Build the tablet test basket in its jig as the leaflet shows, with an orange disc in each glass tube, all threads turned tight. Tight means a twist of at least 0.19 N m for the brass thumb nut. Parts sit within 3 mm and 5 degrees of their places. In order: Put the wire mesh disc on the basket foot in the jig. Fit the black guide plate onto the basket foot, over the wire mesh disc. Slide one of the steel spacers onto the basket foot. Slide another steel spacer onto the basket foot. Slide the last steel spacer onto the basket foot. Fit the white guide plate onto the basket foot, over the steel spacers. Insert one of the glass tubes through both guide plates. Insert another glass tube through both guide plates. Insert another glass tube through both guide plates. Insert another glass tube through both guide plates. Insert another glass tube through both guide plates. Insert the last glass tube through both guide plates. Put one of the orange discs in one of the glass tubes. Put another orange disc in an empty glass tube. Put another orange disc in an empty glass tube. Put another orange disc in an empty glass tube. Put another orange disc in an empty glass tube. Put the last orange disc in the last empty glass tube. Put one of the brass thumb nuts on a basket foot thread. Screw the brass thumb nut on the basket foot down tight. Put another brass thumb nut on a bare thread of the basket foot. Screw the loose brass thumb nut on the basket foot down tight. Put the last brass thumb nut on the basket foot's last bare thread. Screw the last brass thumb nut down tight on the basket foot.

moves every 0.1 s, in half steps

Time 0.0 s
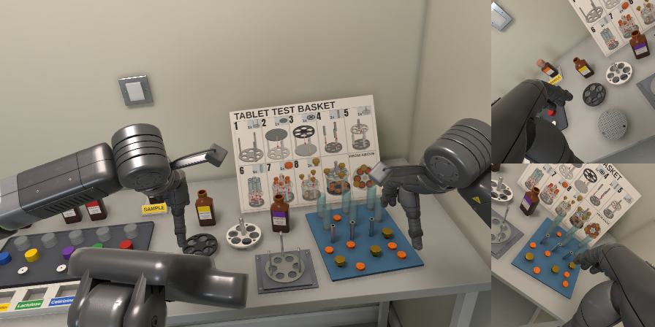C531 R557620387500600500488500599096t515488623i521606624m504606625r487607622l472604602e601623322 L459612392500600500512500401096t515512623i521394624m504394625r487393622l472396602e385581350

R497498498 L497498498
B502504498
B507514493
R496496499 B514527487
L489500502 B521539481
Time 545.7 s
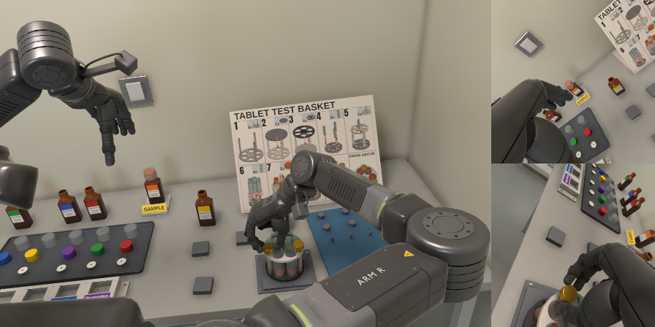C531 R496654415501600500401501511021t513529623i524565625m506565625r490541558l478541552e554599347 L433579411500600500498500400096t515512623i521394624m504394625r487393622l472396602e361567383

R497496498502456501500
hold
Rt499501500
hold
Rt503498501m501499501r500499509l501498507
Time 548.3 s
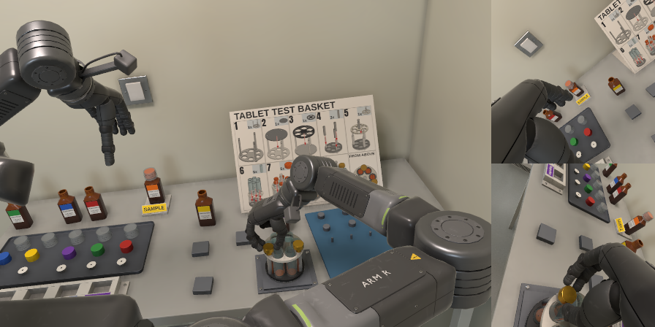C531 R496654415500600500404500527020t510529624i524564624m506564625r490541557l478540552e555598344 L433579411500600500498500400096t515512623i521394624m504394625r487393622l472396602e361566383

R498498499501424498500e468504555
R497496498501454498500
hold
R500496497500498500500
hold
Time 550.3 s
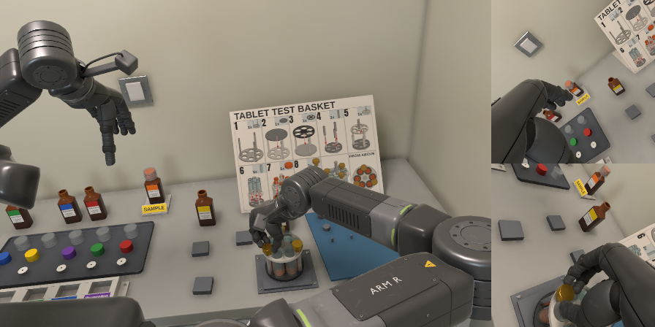C531 R496654415500600501433499575017t514531623i523565625m506561624r490542556l478541551e559595336 L433579411500600500498500400096t515512623i521394624m504394625r487393622l472396602e361567383

R495498496498498499500t501502500i500499500m500499500r500500501
R497498498498488499500t499500500i500501500m500499499r501499501l500499501
R497498498498462499500t499500500i500502500m500500499
R496500495498434499500t500500499m500501500
R496500495498420499500m500501500
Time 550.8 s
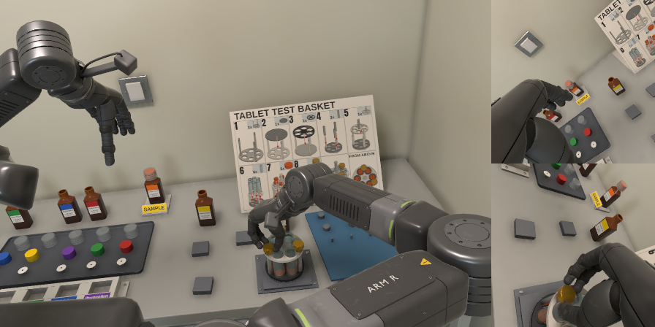C531 R496654415501600500417500556020t513529624i524566625m506563624r491541557l478541552e558596339 L433579411500600500498500400096t515512623i521394624m504394625r487393622l472396602e361567383

R497498498499416502500
R497498498499414502500i500499500
R497498498500420500500t500501500
R497498498500448500500e476500537
R498496499
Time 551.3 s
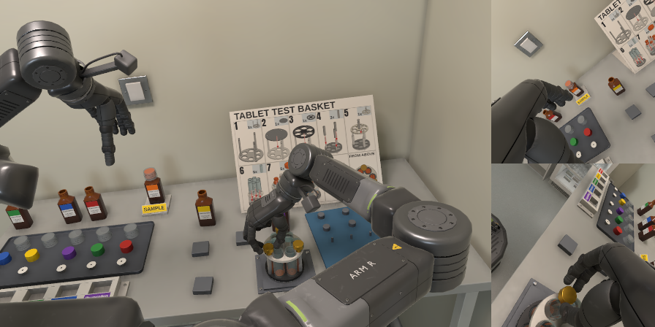C531 R496654415500600500400500493021t513528623i524566625m506563624r491541557l478540552e551599351 L433579411500600500498500400096t515512623i521394624m504394625r487393622l472396602e361567383

hold
R500498497501500498500t500502500
hold
Rt500502500
R497498498500502500500t502500501m500502501r499499509l501499508
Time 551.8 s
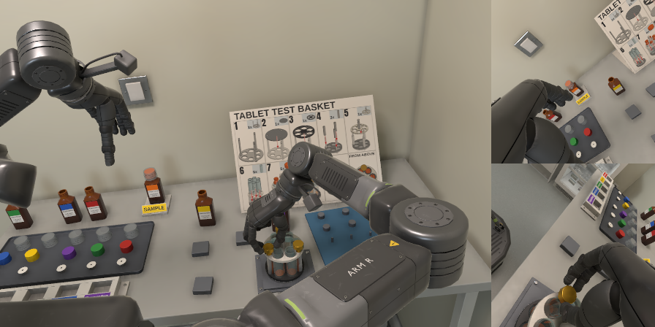C531 R496654415500600500400500492021t513529624i524566625m506563624r491541557l478540552e551598351 L433579411500600500498500400096t515512623i521394624m504394625r487393622l472396602e361566383

R497498498500504500500t503510498i499494499m500497500r499499507l501499506
R498498499500522500500t503516495i499491497m500494498r499501503l501500502
R498498499500552500500t502515495i499493498r500500497
R498496496500576500500t502515495i499493498r500500497
R498496496500584500500t504516495m500494498r500500497l500500498
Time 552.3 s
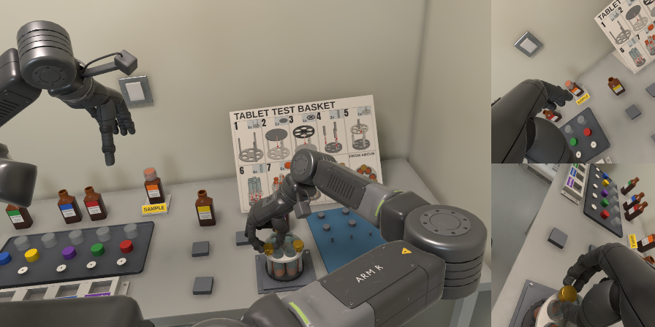C531 R496654415500600500403500523017t511531623i524563625m506563624r490540561l479540556e555598345 L433579411500600500498500400096t515512623i521394624m504394625r487393622l472396602e361566383

R497496498502584501500t507518495i499492498m500492497r500501497l500500498e524482453
R497496500500582500500t508519494i498491497m499490496l500501498
R496496499502568501500t510522492i498488496m499488495r500501497l500501498
R497496498502538501500t511519494i498489497m499490497l500501498
Rt512517495i498490497m500493498r500501498l500501498
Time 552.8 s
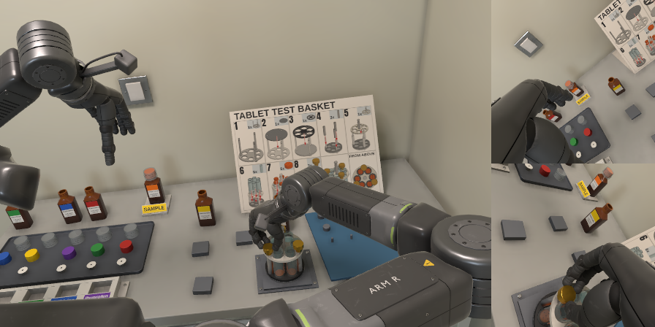C531 R496654415500600501432499573014t508533623i524562625m506561624r490541558l478541553e559595336 L433579411500600500498500400096t515512623i521394624m504394625r487393622l472396602e361567383

R495496496t513515496i498492498m500495498
Rt514511497i498494498m500497498r500501499
Rt511507499i498496499m500498499
R495498496498498499500t502503499i499498499m500500501
R495498496498494499500t497500499i500499499m500502501r500499500
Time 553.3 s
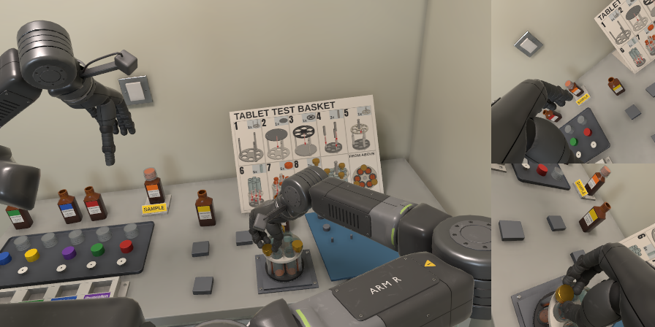C531 R496654415500600501433499574015t511532623i524564625m506559623r490542556l478542551e559595336 L433579411500600500498500400096t515512623i521394624m504394625r487393622l472396602e361567383

R497498498498468499500t497499500i501500500m500503501
R498498496498440499500t499499500i501501500m500503500
R497498498498422499500t501499500i500502500m500503500
R498498499500416500500i500502500
R498498499500412500500t500499500m500501500
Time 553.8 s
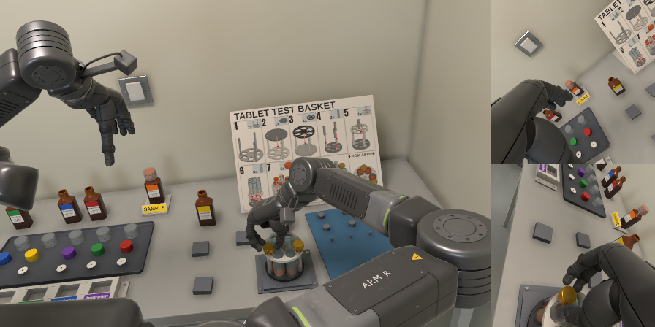C531 R496654415500600500406500533020t508529623i525565625m506564624r490541556l478542551e556597343 L433579411500600500498500400096t515512623i521394624m504394625r487393622l472396602e361567383

R498498499500416500500e465506559
R497498498500442500500t502499500r500499502l500499501
R497496498502474501500
R500498497t503499500i499500500m500501500l500499501
R500498497501500498500t503500500r500500502l500500501
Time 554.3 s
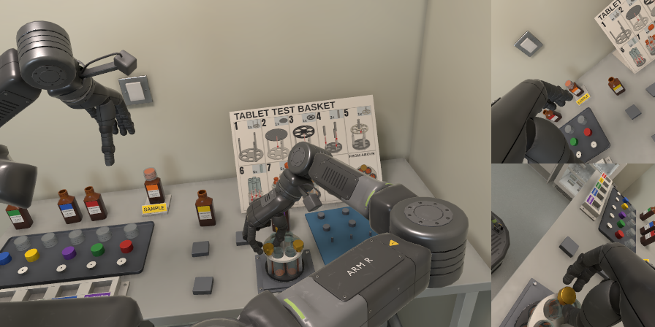C531 R496654415499600500400499492022t510528623i525566625m506564624r490540558l478541552e551598351 L432579411500600500498500400096t515512623i521394624m504394625r487393622l472396602e361567383

Rt503500501l500500502
Rt501500500r500500502
Rt503509501i497492500m498492501
hold
Rt504513500i498492500
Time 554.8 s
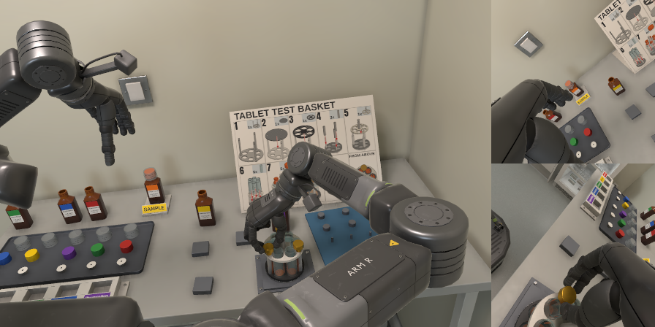C531 R496654415500600500400500492018t513529625i522563626m504561626r490540560l478541554e551598351 L433579411500600500498500400096t515512623i521394624m504394625r487393622l472396602e361567383

Rt506519498i498491499m500493499
Rt507525495i498490499m501490498
Rt509531491i498488498m501487496
Rt508530490m501485493
Rt507526492i499487496m501484492
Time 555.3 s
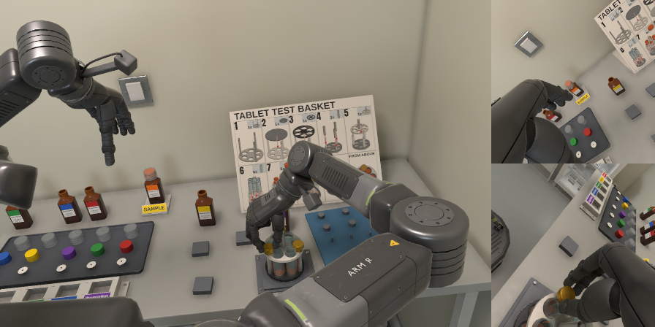C531 R496653415500600501400500492015t515531627i521563628m503559627r490540560l478541554e551598351 L433579411500600500498500400096t515512623i521394624m504394625r487393622l472396602e361567383

Rt506523492m502486492
hold
R498502496
Rt499508497
Rt499514494
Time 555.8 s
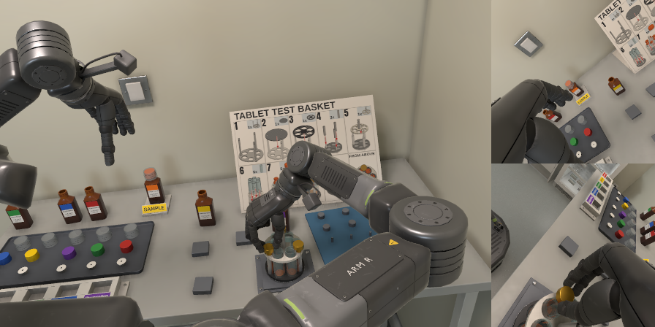C531 R495653415500600501400500491016t515528626i521562627m505557626r490540560l478541554e551598351 L432579411500600500498500400096t515512623i521394624m504394625r487393622l472396602e361567383

Rt498518492
R501500496500514500500t499524490
R501500496500530500500t500532487
R501500496500540500500t502537486
R501500496498542499500
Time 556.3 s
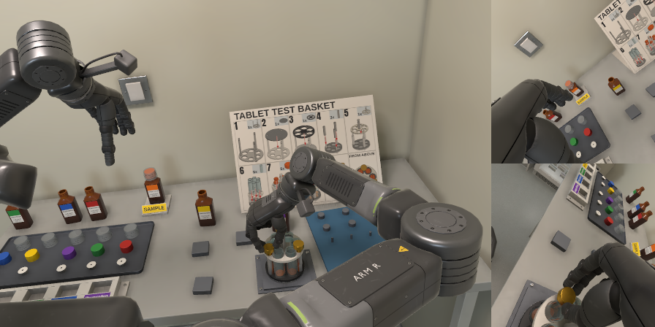C531 R496654415499600500401499512015t510530624i521562627m505559626r490540560l478541554e554598347 L433579411500600500498500400096t515512623i521394624m504394625r487393622l472396602e361567383

R500500497498540499500
R498500499500540500500
R498500499501542498500e513488475
R498500499501542498500
R498498499501542498500
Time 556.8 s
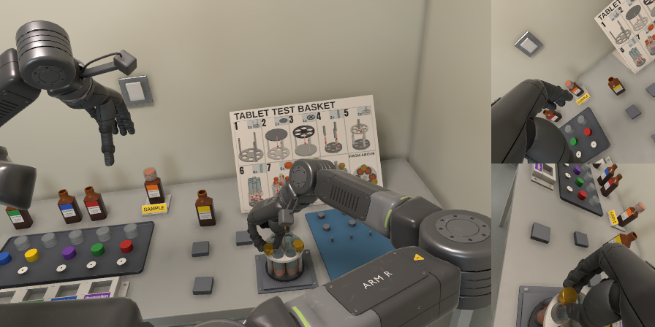C531 R496654415500600500411499546014t505533624i521561627m506561627r490540560l478541554e557596341 L432579411500600500498500400096t515512623i521394624m504394625r487393622l472396602e361567383

R498498499500540500500
R498498499500542500500
R500498500501542498500
R500498500501528498500
hold
